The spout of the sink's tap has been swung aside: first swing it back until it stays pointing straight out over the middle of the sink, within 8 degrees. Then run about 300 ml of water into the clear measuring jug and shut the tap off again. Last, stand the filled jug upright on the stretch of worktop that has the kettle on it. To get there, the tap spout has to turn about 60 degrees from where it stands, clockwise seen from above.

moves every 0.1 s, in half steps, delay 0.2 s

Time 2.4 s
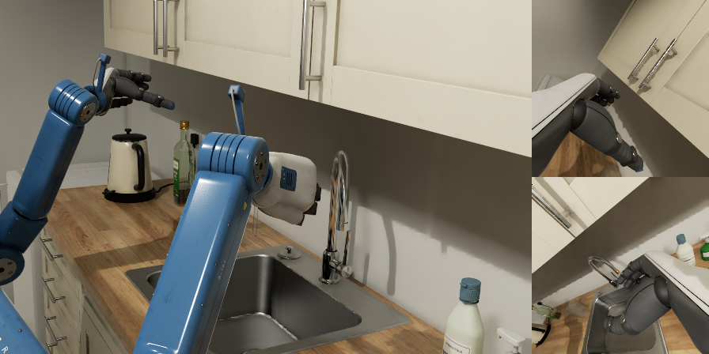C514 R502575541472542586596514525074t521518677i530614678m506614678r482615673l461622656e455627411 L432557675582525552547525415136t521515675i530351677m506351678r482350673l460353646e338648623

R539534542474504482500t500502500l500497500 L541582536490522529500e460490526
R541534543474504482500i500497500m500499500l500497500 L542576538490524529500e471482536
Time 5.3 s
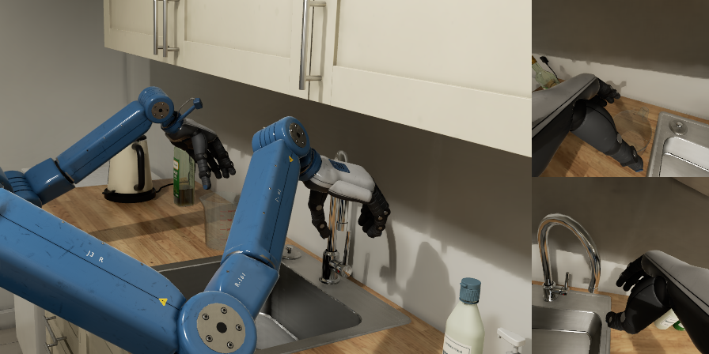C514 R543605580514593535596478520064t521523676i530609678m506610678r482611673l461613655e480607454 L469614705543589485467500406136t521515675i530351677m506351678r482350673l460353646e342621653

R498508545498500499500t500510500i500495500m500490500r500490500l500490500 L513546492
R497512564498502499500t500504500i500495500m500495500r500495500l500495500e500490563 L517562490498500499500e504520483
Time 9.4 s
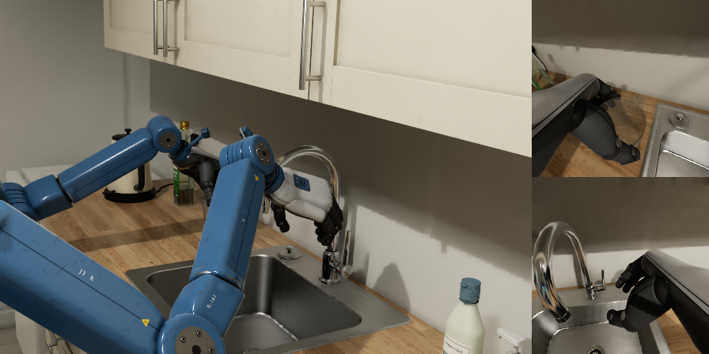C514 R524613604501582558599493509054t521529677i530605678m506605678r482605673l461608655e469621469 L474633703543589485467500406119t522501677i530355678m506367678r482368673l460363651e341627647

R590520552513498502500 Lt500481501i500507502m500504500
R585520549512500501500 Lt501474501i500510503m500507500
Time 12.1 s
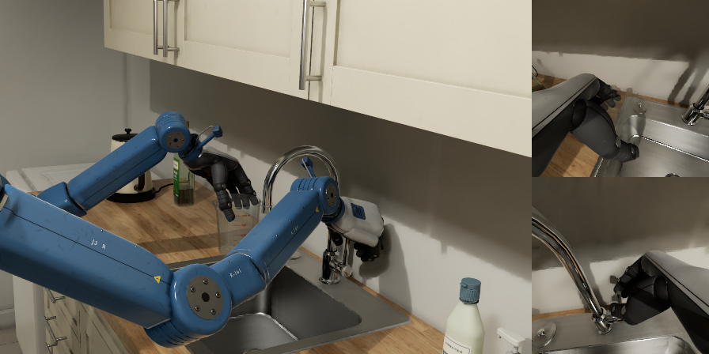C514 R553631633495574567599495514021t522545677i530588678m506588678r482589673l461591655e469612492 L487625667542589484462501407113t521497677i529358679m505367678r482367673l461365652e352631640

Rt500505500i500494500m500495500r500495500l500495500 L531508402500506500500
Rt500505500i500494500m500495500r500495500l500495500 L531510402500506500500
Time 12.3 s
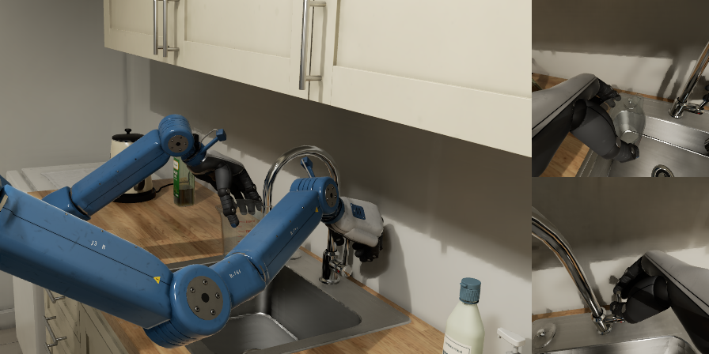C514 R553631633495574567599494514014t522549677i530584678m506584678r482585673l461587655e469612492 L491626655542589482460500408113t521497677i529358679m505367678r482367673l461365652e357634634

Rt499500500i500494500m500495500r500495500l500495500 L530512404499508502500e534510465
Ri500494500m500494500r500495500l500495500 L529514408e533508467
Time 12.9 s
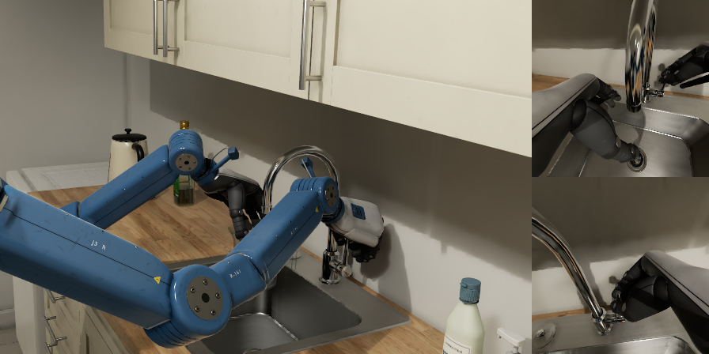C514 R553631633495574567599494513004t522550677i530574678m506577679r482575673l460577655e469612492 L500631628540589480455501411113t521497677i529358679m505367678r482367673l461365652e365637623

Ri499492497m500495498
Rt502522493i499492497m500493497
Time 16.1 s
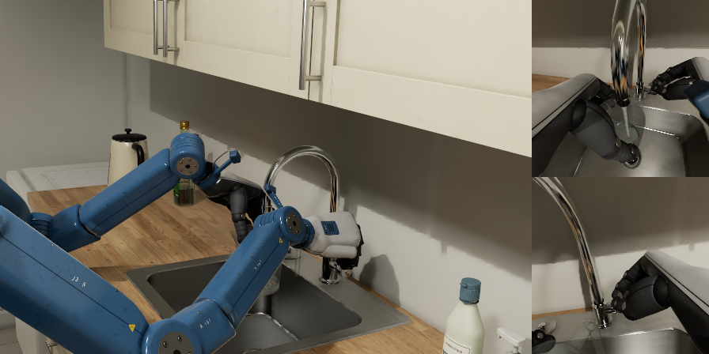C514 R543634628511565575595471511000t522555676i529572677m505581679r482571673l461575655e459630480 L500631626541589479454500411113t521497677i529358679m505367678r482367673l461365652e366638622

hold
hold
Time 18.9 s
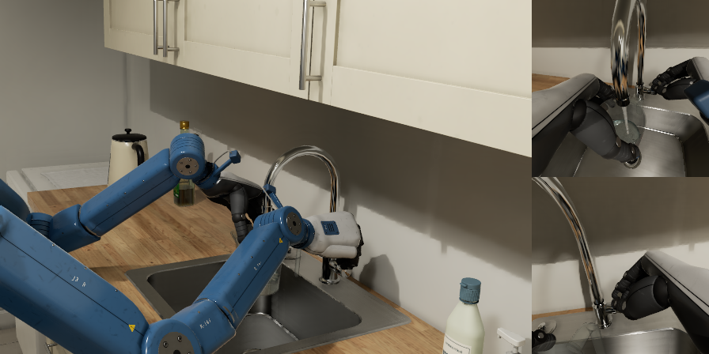C514 R543634628512565575595471511000t522555676i530572677m505581678r482571673l461575655e459630479 L500631626541589479454500411114t522497677i530356679m505367678r482367673l461365652e366638622

hold
hold
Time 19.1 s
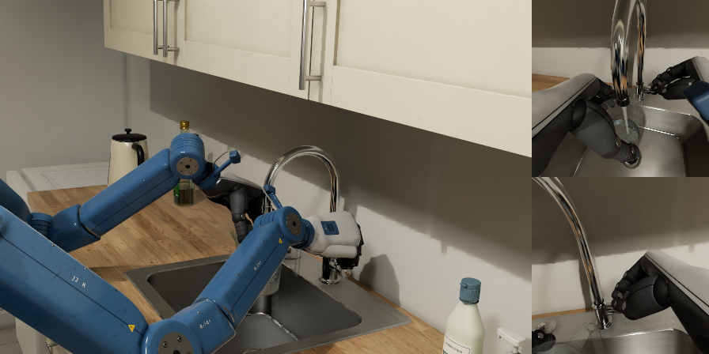C514 R543633628512565575595471511000t521555677i530572677m505580678r482571673l461575655e458630480 L500631626541589479454500411114t522497677i530356679m505367678r482367673l461365652e366638622

R503496495
R508494498497500508500
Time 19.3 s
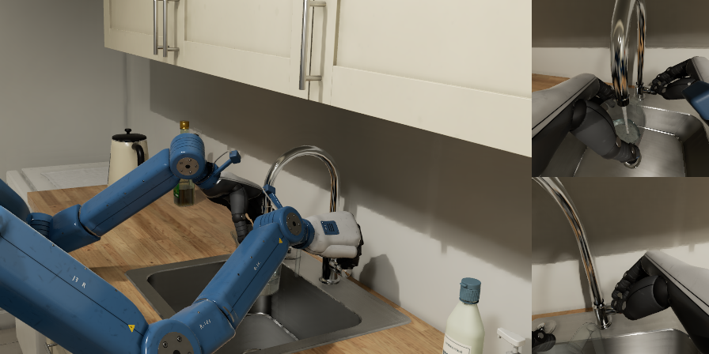C514 R543633628512565575595470511000t521554677i530572677m505580678r482571673l461575655e458630480 L501631626541589479454500411114t522497677i530356679m505367678r482367673l461365652e366638622

R518490502493500517500
R530486509490500522500t498521492i500498499 L499496497
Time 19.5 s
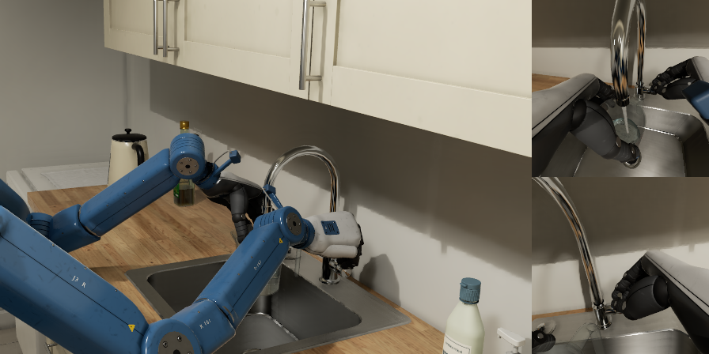C514 R544633628511566575595472511000t521554677i530571677m505579678r482571673l461575655e459629480 L500631626541589479454500411114t522497677i530356679m505367678r482367673l461365652e366638622

R540484516487500523500
R545486516488500521500
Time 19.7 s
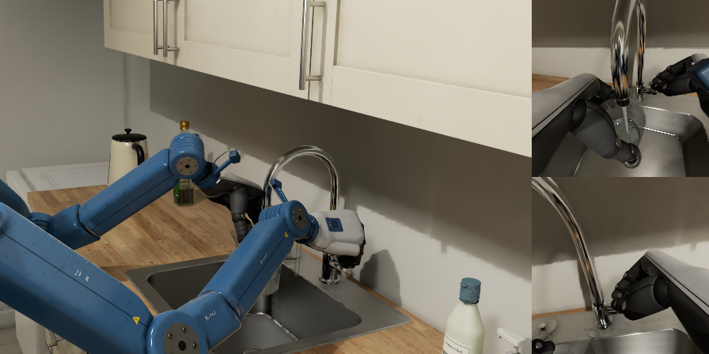C514 R546632629506569573597480512000t521554677i530571677m505579677r482571673l461575655e463624483 L500631626541589479454500411114t522497677i530356679m505367678r482367673l461365652e366638622

R545488516489500519500
R537492513492500512500
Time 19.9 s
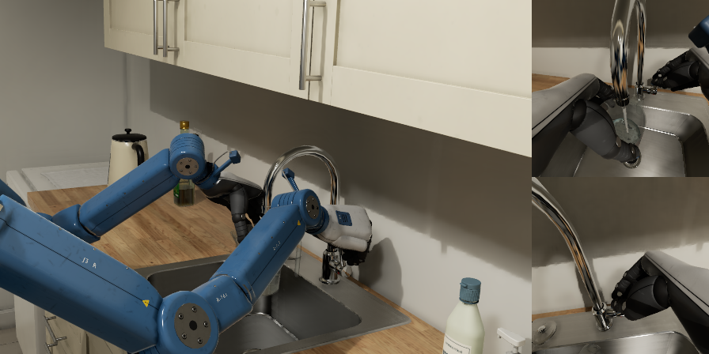C514 R550631631500572569598488513000t522554677i530572677m505577677r482571673l461575655e466617488 L501631626541589479454500411114t522497677i530356679m505367678r482367673l461365652e366638622

R530494509m502489494
R520494502500502500500i499494497m501492496
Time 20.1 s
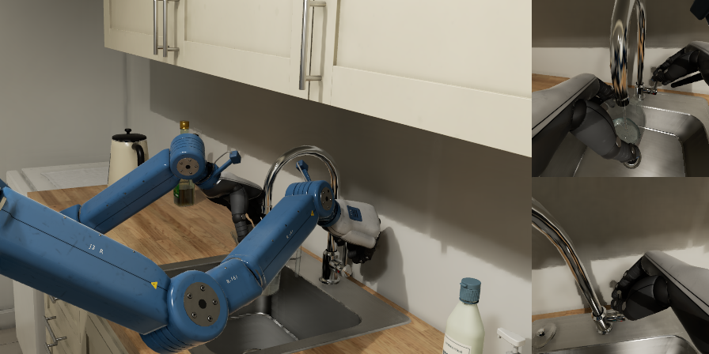C514 R553631633495574567599494514000t522553677i530571676m505574675r482571673l461575655e469612493 L501631626541589479454500411114t522497677i530356679m505367678r482367673l461365652e366638622

Rm501495498
hold
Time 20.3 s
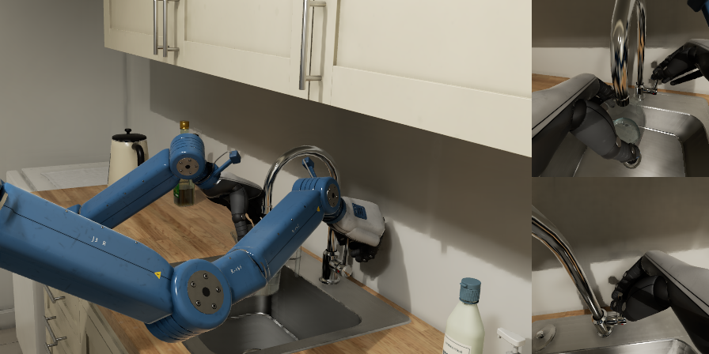C514 R554631635495574567599494514000t521551677i529569676m506572674r482571673l461575655e469610494 L500631626541589479454500411114t522497677i530356679m505367678r482367673l461365652e366638622

R511496491 L499496497
Rt499518494i500498499m500497498 L498496499
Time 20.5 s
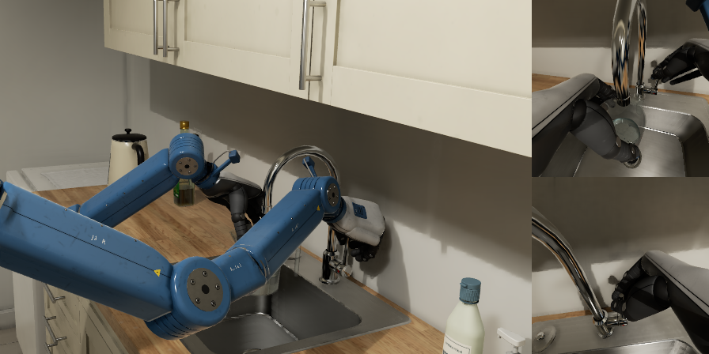C514 R554631635495574567599494513000t521551677i529568675m506572674r482571673l461575655e469610495 L500631626541589479454500411114t522497677i530356679m505367678r482367673l461365652e366638622

R504496491t500506499i500499500m500499500 L494494505502498501500
R498496489t499500500i500501500m500501500 L487490515t501478500i499509502
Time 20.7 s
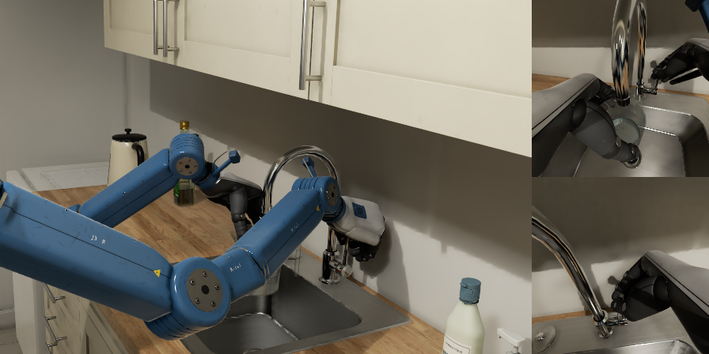C514 R554631635496574567599494513000t521551677i529568675m506572674r482571673l461575655e469611495 L500631626541589479454500411114t522497677i530356679m505367678r482367673l461365652e366638622

R497496486t500499500r500501500l500501500 L473482532500496500500
R497496483i500501500m500501499r500502500l500502500 L457478548500496500500
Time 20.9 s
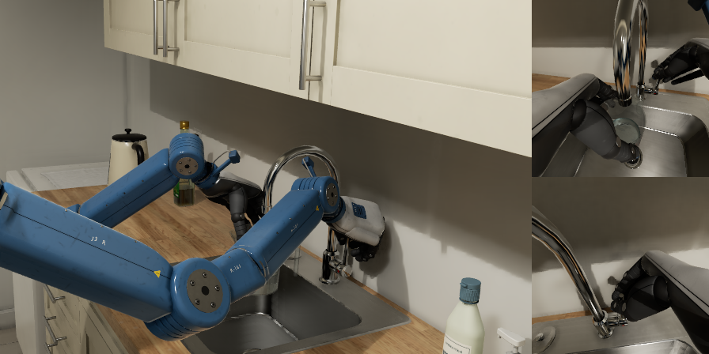C514 R554631635496574567599494513000t521550678i529568675m506573675r482571673l461575655e468611494 L499631628541589480455500411114t522497677i530357679m505367678r482367673l461365652e365638623

R496490481t499500499i500502500 L444472563500494500500
R496482481t498499499i500504500m500503500r500504500l500504500e511490491 L438470576502494501500e461488543
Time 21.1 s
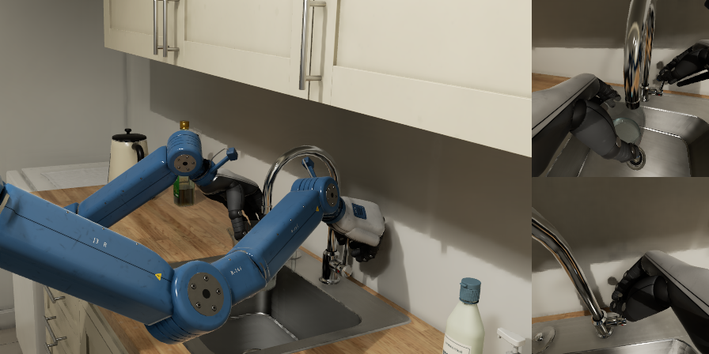C514 R554631633496574567599494513002t522547678i529569675m506573674r482572673l461576655e469612493 L496629632541589480456500410113t522496677i529358679m505367678r482367673l461365652e362638625

R499470473t498497499i500511501m500508502r500508500l500508500 L436474579502494501500e457486545
R502460462t499494499i500517502m500513503r500514500l500513500 L436482582502492501500e453490540
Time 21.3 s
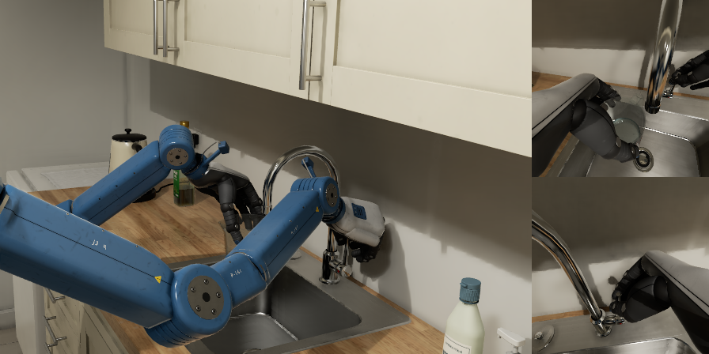C514 R554630632496574567599494513006t521546677i529573676m506574674r482574673l461577655e469612491 L489627640541589481458500409113t522496677i529358679m505367678r482367673l461365652e357637629

R501454452t500491499i500522502m500515503r501510499l498516500 L436488579499492502500e452492535
R499450446t501491499m500515501r500515500l500514500 L436488579500492500500e451490532
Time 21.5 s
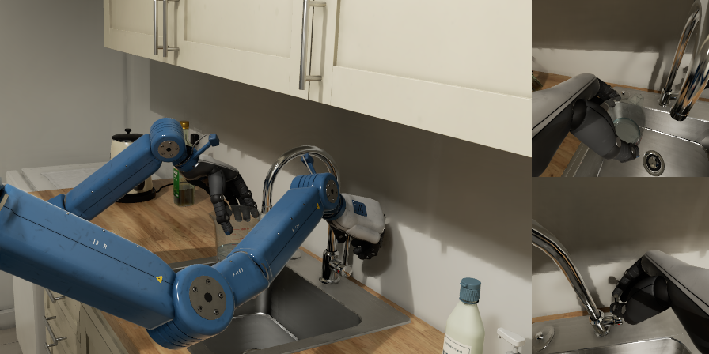C514 R554626629497574567599493512016t521544677i529581676m506581676r482581673l461584655e471612488 L483625649542589483461501408113t522496677i529358679m505367678r482367673l461365652e351636634

R492452434t501491500i501511500m500514501r500516500l501513500 L434490581502492501500e448490530
R486458422t500491500i501508500m500513500r499516500l502513500 L434492581502494501500e449490528
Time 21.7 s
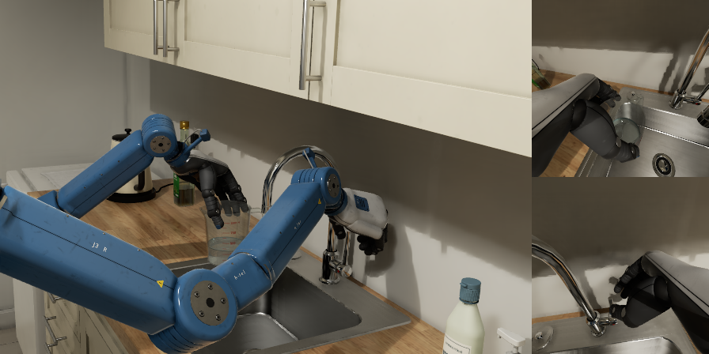C514 R554622623497574567599493512034t521538676i529596678m506591677r483588672l459595655e472612484 L476625658542589483463500407113t522496677i529358679m505367678r482367673l461365652e345636637

R479466410t500489500i500509500m500512500r500513500l501513500 L434492581502494501500e449490528
R474472404t500489500i500510500m500511500r500511500l500512500 L434494581502492501500e450488526
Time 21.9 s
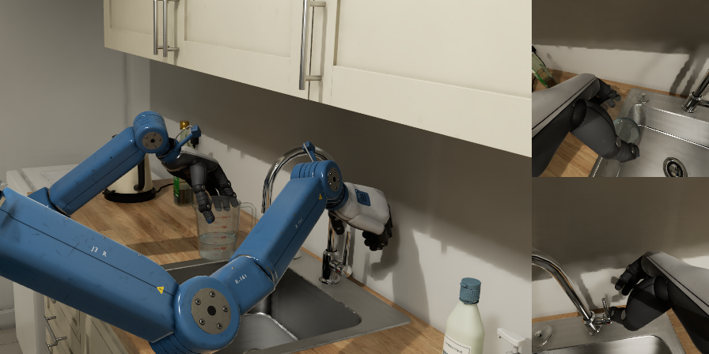C514 R553618618497574567599493512043t521534676i530599678m506598678r483598673l461600655e473612480 L471624665543589484465500406113t522496677i529358679m505367678r482367673l461365652e342635638

R473476406t500489500i500511500m500511500r500511500l500510500 L436492579502490501500e451486525
R476478415t500490500i500510500m500510500r500510500l500508500 L434492581502492501500
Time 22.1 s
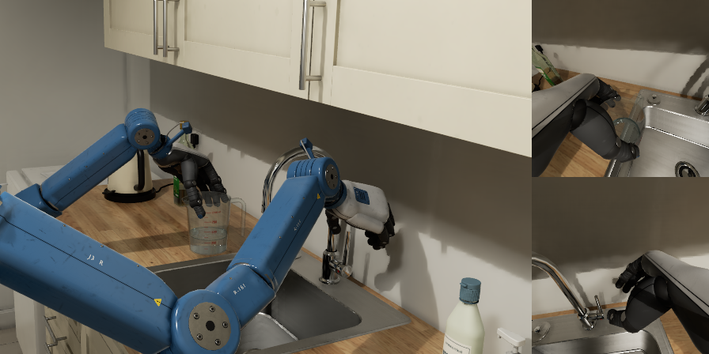C514 R550614606498574567599493512060t521525676i530607678m506607677r482607673l461611655e473616468 L463624675543589485468500405113t522496677i529358679m505367678r482367673l461365652e333634643

R481484436r500507500l500506500 L434492581502492501500
R487490459 L434492581500492500500
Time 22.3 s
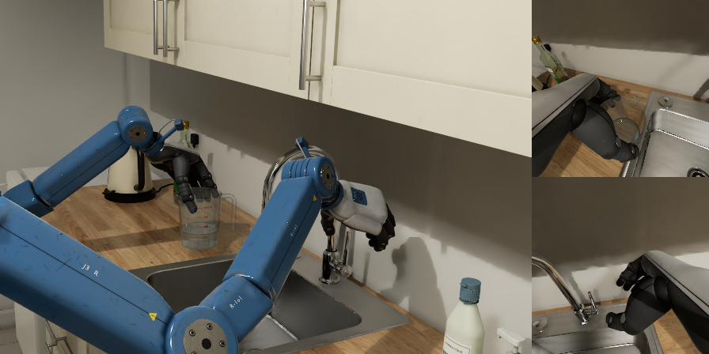C514 R548612598498574567599493512073t521519676i530614678m506614678r482614672l461617655e473617460 L456624684543589487470500405113t522496677i529358679m505367678r482367673l461365652e327632645

R494496481 L434494581502492501500
R497498493 L436496579502492501500
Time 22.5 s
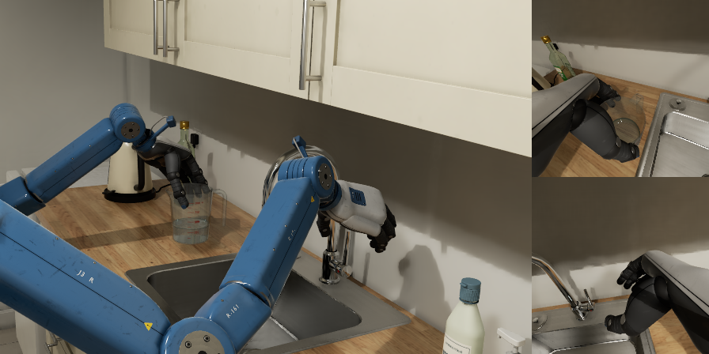C514 R546611593497574567599493512079t521516676i530616678m506617678r482617672l461620655e473618456 L449623693544589488473500404113t522496677i529358679m505367678r482367673l461365652e322631647

L446504567502492501500
L459516549t500479500i501507502
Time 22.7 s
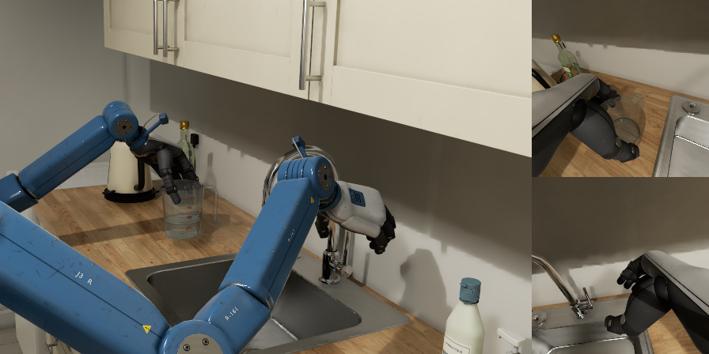C514 R546611593496574567599494513079t521516676i530617678m506617678r482618672l461621655e473618455 L443624702543589489475500403113t522496677i529358679m505367678r482367673l461365652e317630648

L477526523502496501500
L489528505
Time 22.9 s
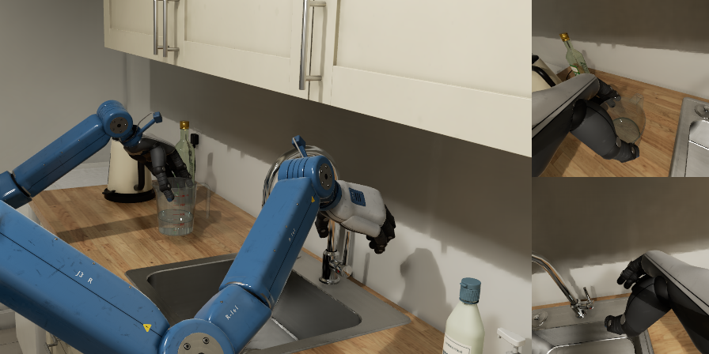C514 R546611593496574567599494513079t521516676i530617678m506617678r482618672l461621655e473618455 L439625707543589489477500403113t522496677i529358679m505367678r482367673l461365652e315629649

R499498494 L498524496
L498518496e496506495
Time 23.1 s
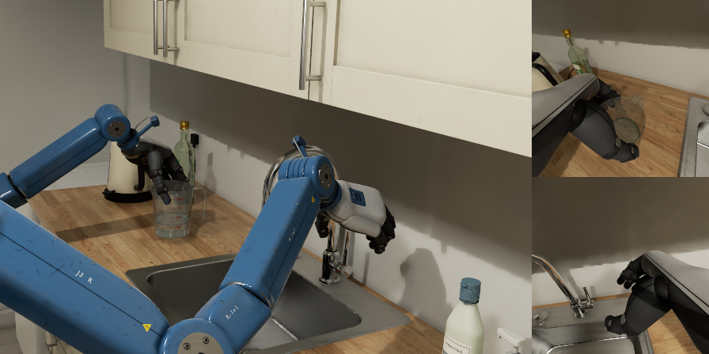C514 R546611593496574567599494513079t521516676i530617678m506617678r482618672l461621655e473618455 L437628709543590490477500403113t521497677i530357679m505367678r482367673l461365652e312630648

L498510496e498502499
L498504496501500498500
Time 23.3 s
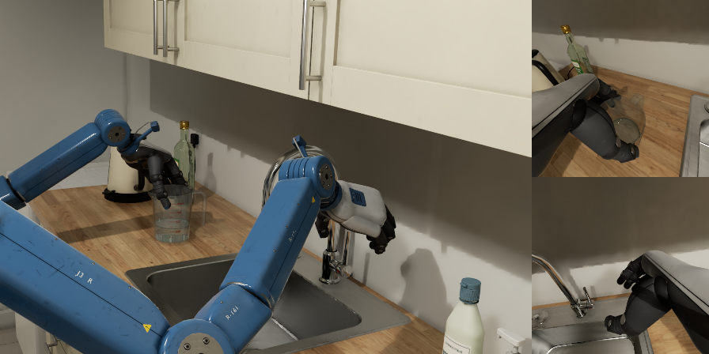C514 R546611592496574567599494513079t521516676i530617678m506617678r482618672l461621655e473618455 L437631709543590490478500403113t521497677i530357679m505367678r482367673l461365652e311631647

hold
hold
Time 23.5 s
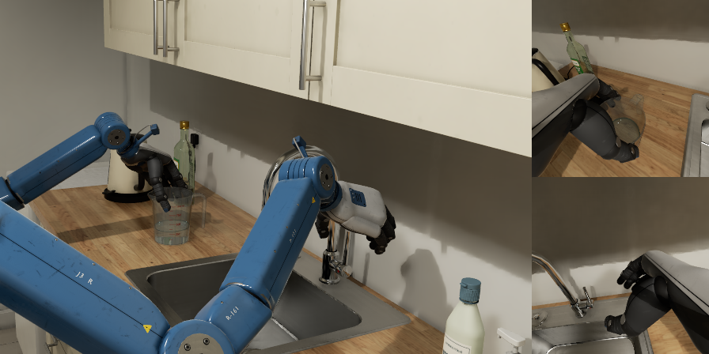C514 R546611593496574567599494513079t521516676i530617678m506617678r482618672l461621655e473618455 L437633709544589490478500403113t521497677i530357679m505367678r482367673l461365652e310632646

hold
hold
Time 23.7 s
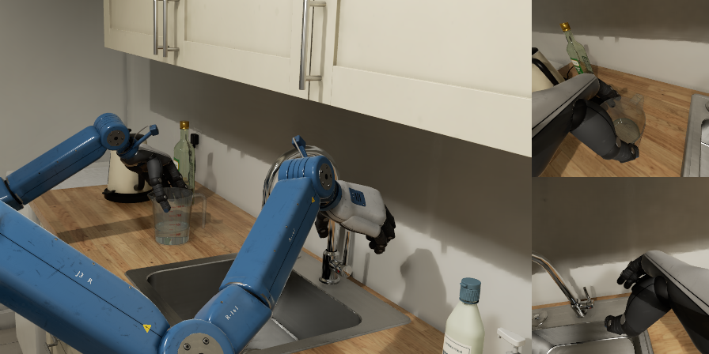C514 R546611593496574567599494513079t521516676i530617678m506617678r482618672l461621655e473618455 L437633709544589490478501403113t521497677i530357679m505367678r482367673l461365652e310632646

hold
hold
